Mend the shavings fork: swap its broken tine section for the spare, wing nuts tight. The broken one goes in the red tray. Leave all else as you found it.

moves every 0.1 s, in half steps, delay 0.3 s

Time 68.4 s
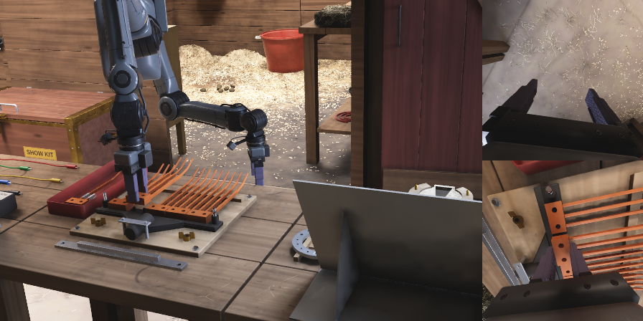C521 R431664627500600500542500591030e423527664 L507720782500600500489500599094e435663835

R500518500
R500518500e510514490
R500518500
R500518500
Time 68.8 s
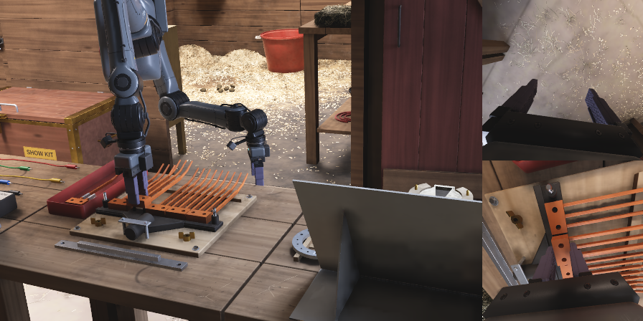C521 R431667627500600500541500591030e423529663 L507720782500600500489500599094e435663835

R500512500
hold
hold
R500502500500500500515
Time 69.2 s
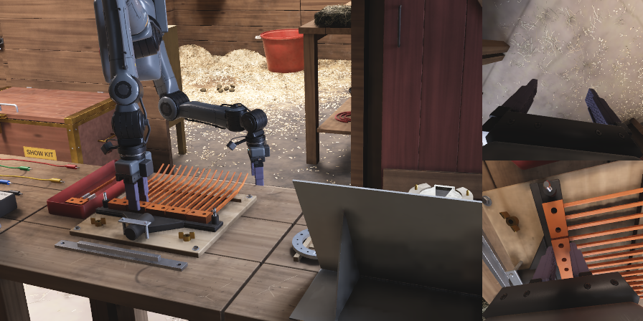C521 R431671627500600500542500591030e424532661 L507720782500600500489500599094e435663835

hold
hold
hold
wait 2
R500496498
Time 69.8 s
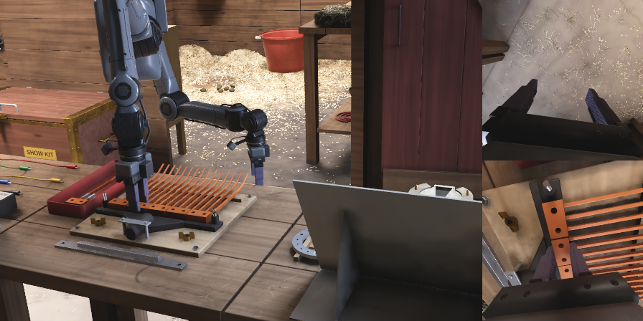C521 R431671627500600500542500591036e424532661 L507720782500600500489500599094e435663835

R500484498
R500468498
R500452494
R498444480
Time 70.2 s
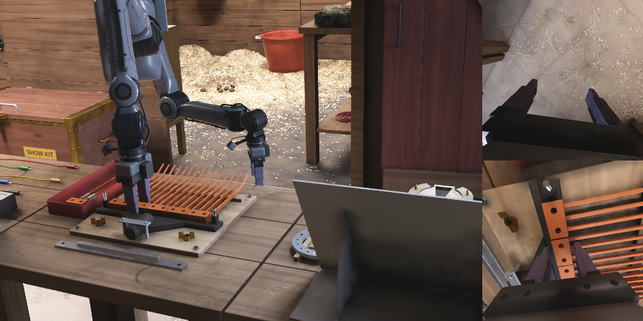C521 R431670627500600500542500591045e424531661 L507720782500600500489500599094e435663835

R494454450
R490470420
R488486404
R488496400
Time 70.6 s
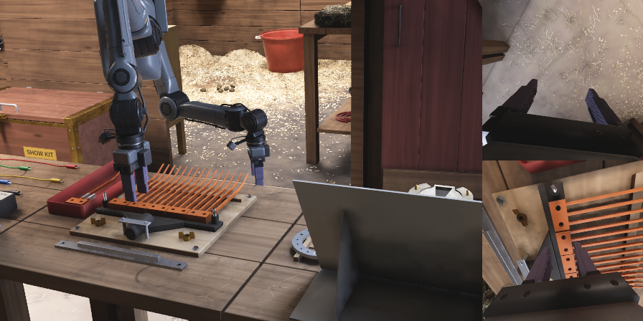C521 R430660623500600500541500591045e423526666 L507720782500600500489500599094e435663835

R490502402
R490504402
R490510404
R490518412
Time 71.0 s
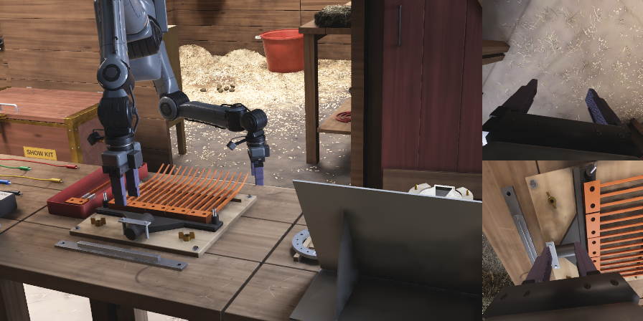C521 R428657602500600501542499591045e423534659 L507720782500600500489500599094e435663835

R494536442
R496550474
R498544492
R500528498
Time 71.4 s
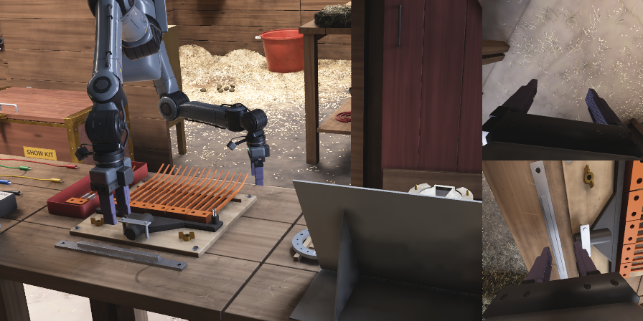C521 R425660582500600501541499591045e424549651 L507720781500600500489500599094e435663835

R500512498
hold
R500500500
hold
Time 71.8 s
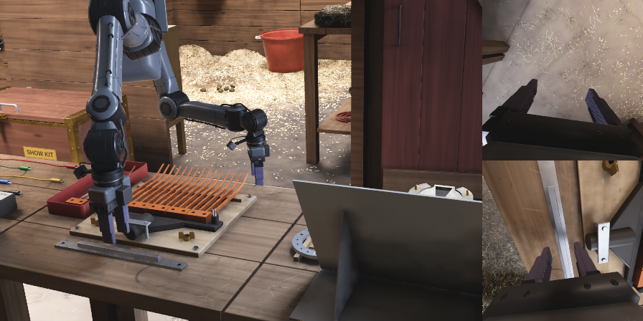C521 R425668580500600501541499591045e424554649 L507720782500600500489500599094e435663835

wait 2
R500514502500500500482
R500528502e510518494
R500532502
R498526500
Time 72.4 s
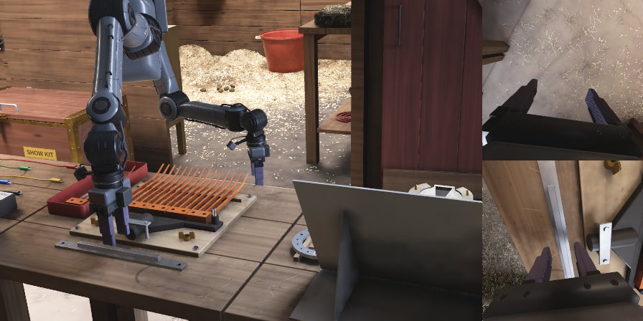C521 R425669580500600500542500591045e424555649 L507720782500600500489500599094e435663835

R500522498
R500518500
hold
R500502500
